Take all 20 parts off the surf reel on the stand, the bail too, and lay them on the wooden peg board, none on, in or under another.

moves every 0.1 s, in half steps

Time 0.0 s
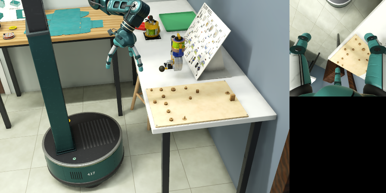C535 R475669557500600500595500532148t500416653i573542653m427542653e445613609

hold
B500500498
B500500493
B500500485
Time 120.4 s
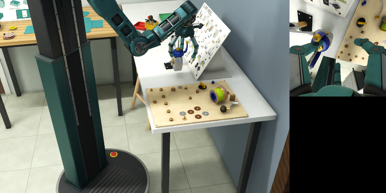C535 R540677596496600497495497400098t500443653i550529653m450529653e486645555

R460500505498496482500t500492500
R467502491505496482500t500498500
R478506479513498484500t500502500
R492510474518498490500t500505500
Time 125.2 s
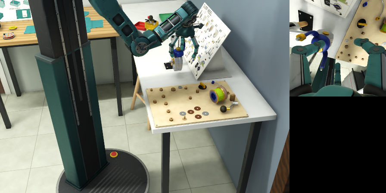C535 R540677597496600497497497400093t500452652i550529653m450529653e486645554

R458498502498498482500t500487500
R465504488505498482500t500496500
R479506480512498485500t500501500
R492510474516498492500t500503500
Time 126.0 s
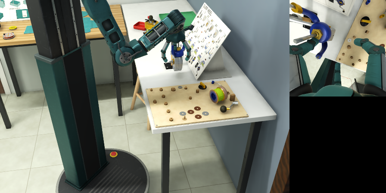C535 R532679591505599514500514401102t500438652i550529653m450529653e473652546

R519502492502504503500t500508500
Rt500502500
Rt500498500
hold
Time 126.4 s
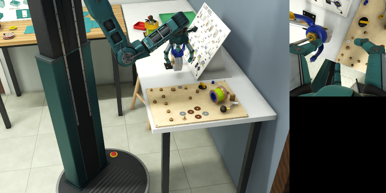C535 R535680590504599515498515401097t500445652i550529653m450529653e474651545

R497498499t500496500
R503500501501500502500
R516502502500500510500t500496500
R527500504498500516500
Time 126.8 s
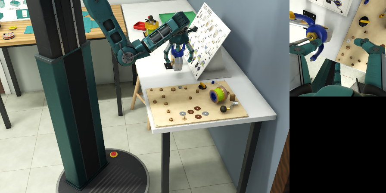C535 R536680590501599515497515401098t500444653i550529653m450529653e476650546

R526496514492498517500t500496500
R520492523488498515500t500495500
R507490529482500510500t500494500
R496490529479500502500t500494500
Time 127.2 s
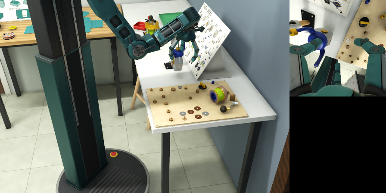C535 R540679592491599509496509400098t500444653i550529653m450529653e486645551

R486490526481498494500t500495500
R477492520485496488500
R472494509490496482500
R473498499498498479500t500502500
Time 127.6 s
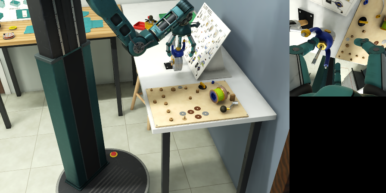C535 R538677597497600496497496400103t500437653i550529653m450529653e483646555

R476504490506500481500t500504500
R482508481513500487500t500505500
R490510475518498490500t500506500
R500510471521500498500t500508500
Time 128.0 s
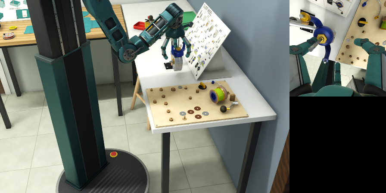C535 R533678595510599504498504400104t500435652i550529653m450529653e474651549

R510508469519500506500t500509500
R523506473515500512500t500509500
R536504482508502516500t500509500
R538502499502502521500
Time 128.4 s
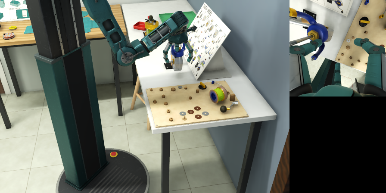C535 R535679590502599515498515401097t500445652i550529653m450529653e476651546

R528498513494502519500t500498500
R517492522486500515500t500496500
R505488525482500510500t500495500
R496488527482500502500t500494501
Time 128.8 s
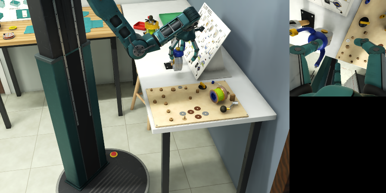C535 R540678593490599506496506400096t500446652i550529653m450529653e486645551

R486490526483498492500t500493500
R478492525485496488500t500493500
R472496519488496486500
R475496512494498485500
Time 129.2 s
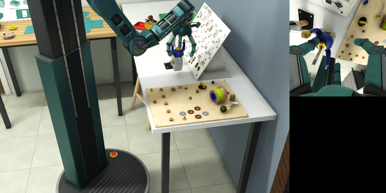C535 R537677598498600495497495400102t500438652i550529653m450529653e484645556

R480498509501498487500t500502500
R485500506503498493500t500503500
R492502503t500503500
hold
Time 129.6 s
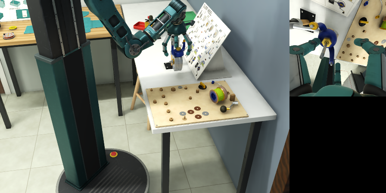C535 R534677599504600496497496400100t500441652i550529653m450529653e480647555

hold
hold
R498488501t500503500i498499499m503498500
R499478503t500509500i493496499m508496500
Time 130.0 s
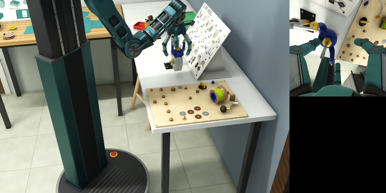C535 R534676599504600496497496400099t500442652i549528653m450529653e480647555

R499472506t500511500i490494500m510494500
R497470507t500510500i489494498m510494498
R497468507t500511494i490494493m510494493
R499468506500504500500t500511490i490494488m510494488
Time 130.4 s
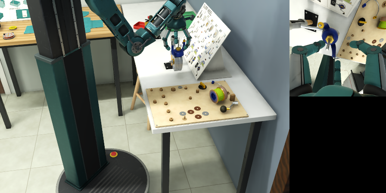C535 R533670601504600496497496400075t500453652i539522651m461523651e482646557

R502474511502512499500t500511487i489494486m511494486
R507482517504518502500t500512490i490494491m510494491
R511494524505526504500t500509494i497498496m503498496
R512506525505530504500i498499499m502499499
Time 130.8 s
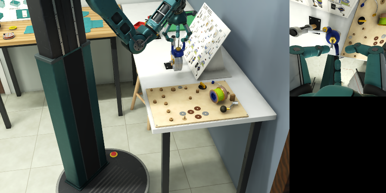C535 R535665604502600498484498401043t500470638i525515637m474515637e484644559

R510518522504526502500t500503499i497498499m503498499
R510524518504522502500t500500502i495497498m505497498
R507528510503514501500t500504500i484491491m516491491
R502530503t500499499i499500500m501500500
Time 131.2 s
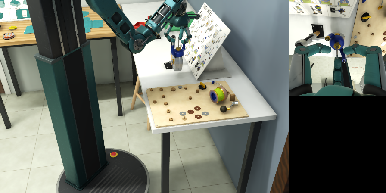C535 R537670608500600500468500405032t500473638i519511634m480511634e483645560

R500530500500502500500t500501498
R500530500
R500530500
R500528500
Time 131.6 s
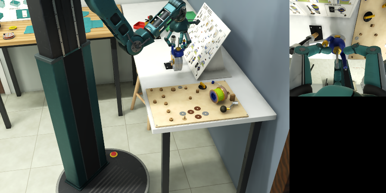C535 R537677608500600500468500405035t500474636i522513636m478513636e481646559

R500522500
R500516500
R500508500
hold
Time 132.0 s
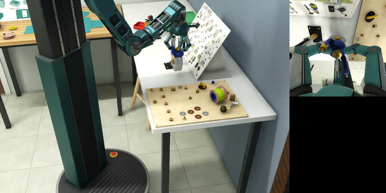C535 R537681608500600500468500405035t500474636i522513636m478513636e480647558

hold
hold
Rt500506500i496498500m504498500
hold
Ri496498500m504498500
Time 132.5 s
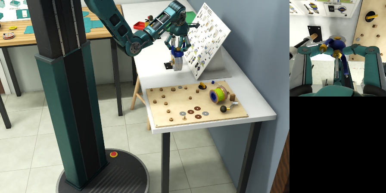C535 R537681608500600500468500405027t500479636i519511636m480511636e480647558

Rt500503500i496498500m504498500
Rt500503500i496498500m504498500
Rt500503500i496498500m504498500
Rt500498500i496498500m500500499
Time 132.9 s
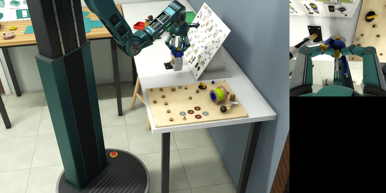C535 R537681608500600500468500405021t500481637i515509636m483510637e480647558

Ri496498500m499500500
Rt500502498i498499498m504498498
Rt500506497i495497496m508495496
Rm507496497
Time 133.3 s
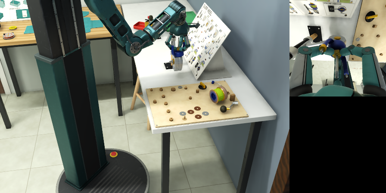C535 R537681608500600500468500405019t500481636i514508636m484509636e480647558

Rt500505498i495497496m507496496
Rt500505497i494496495m508496495
Rt500506497i493496495m508495495
R500500500
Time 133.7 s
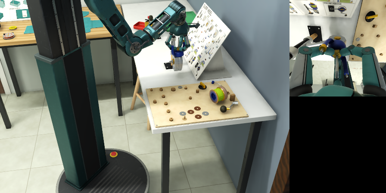C535 R537681608500600500468500405018t500482636i514508635m485509636e480647558

hold
hold
R500494500
R500486500
R500476500
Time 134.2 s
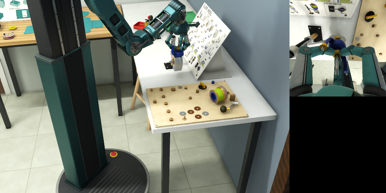C535 R537679608500600500468500405018t500482636i514508635m485509636e480646558

R500468500
R500460500
R500452500
R500446500i493496496m509496494
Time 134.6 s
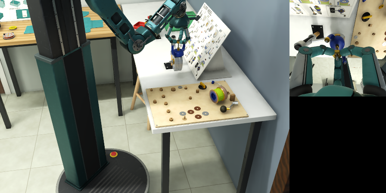C535 R537670608500600500468500405018t500482636i514508635m485509636e482645560

R502442499
R502446492501500502500
R505456482m509496495
R513488462501498502500m509496495
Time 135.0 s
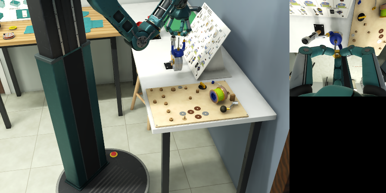C535 R537660607500600501468500405018t500482636i514508636m485509636e487642562

R519522443499496503500m509496494
R521552435499496506500m509496494
R521570435499498506500m509496494
R519578439m509497494
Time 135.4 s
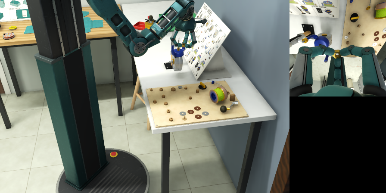C535 R542669594497600500470499405018t500482636i514508636m485509636e486645554

R516578441499502503500m509497494
R513576448m510496494
R512574451498504501500m510496494
R510570454499504498500m510496494
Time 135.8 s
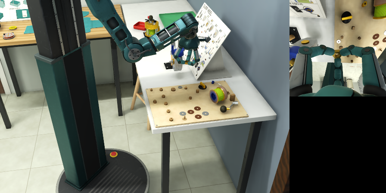C535 R545688581495600500468498405018t500482636i514508636m485509636e482648547

R509564460501504497500t500507496i492496495m511496493
R509562463501504497500m511496493
R508558466501504497500m511496493
R507554471499504496500i492496495m511496493
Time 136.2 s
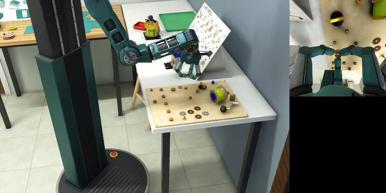C535 R547700574496600501465499406018t500482636i514508636m485509636e479650543

R507550478499504496500i491495494m512496492
R505548482499502496500m512496492
R504544485499502496500m512496492
R503540491t500506497i493497496m510497494
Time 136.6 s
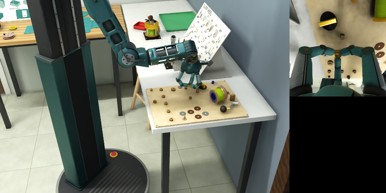C535 R548711569499600500463500407018t500482636i514508636m485509636e477651542

R501534494m510497494
R501528497499500498500m510497494
R502524499i493497496m510497494
R500520500m510497494
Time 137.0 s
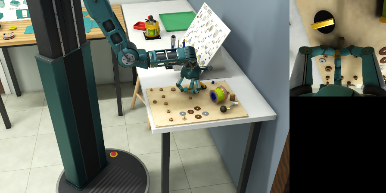C535 R548717569500600500463500407018t500482636i514508636m485509636e477650542

R500514500m510498494
R500508500m510498494
Rm510498494
Ri493496496m511497494
Rt500506496i492496495m511497493
Rt500505497i494497496m509498495
R500500500t500502499i498499499m503499499
